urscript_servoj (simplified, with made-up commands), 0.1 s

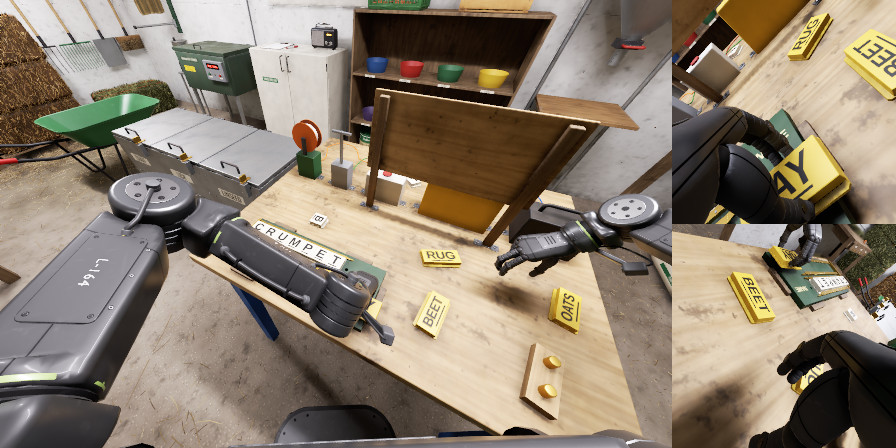R joints 111 88 -124 90 129 -72 -89, 401 -438 83, 0 1 -100, 17 99 1, 56, tips 13 5 105, 20 74 106, 6 74 105, -8 34 55, -18 33 50. L joints 89 12 -110 128 38 -76 98, 351 -74 54, 0 0 -100, -86 50 0, 38, tips 13 -12 105, 20 -63 105, 6 -63 106, -9 -36 47, -18 -35 43. Torso joints 689. Base. Camera 134 -5 539, 69 -2 -72, -3 -100 0
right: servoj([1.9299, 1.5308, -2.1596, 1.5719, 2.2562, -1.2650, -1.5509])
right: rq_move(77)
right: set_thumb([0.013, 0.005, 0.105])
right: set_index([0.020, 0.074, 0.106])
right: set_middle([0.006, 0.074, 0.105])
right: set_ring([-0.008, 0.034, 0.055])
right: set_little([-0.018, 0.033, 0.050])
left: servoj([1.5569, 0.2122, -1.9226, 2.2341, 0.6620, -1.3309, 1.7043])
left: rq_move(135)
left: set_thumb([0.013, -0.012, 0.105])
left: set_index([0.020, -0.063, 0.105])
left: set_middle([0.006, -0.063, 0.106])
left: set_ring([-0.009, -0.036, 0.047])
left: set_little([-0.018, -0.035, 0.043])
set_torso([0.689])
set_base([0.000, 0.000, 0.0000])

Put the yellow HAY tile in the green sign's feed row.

right: servoj([1.9262, 1.7221, -2.0965, 1.4955, 2.1812, -1.2591, -1.4517])
right: set_thumb([0.012, 0.005, 0.105])
right: set_index([0.020, 0.073, 0.106])
right: set_middle([0.005, 0.074, 0.105])
right: set_ring([-0.009, 0.034, 0.055])
left: servoj([1.5576, 0.2134, -1.9226, 2.2342, 0.6622, -1.3303, 1.7027])
left: rq_move(182)
left: set_thumb([0.016, -0.043, 0.096])
left: set_index([0.018, -0.047, 0.101])
left: set_middle([0.005, -0.046, 0.100])
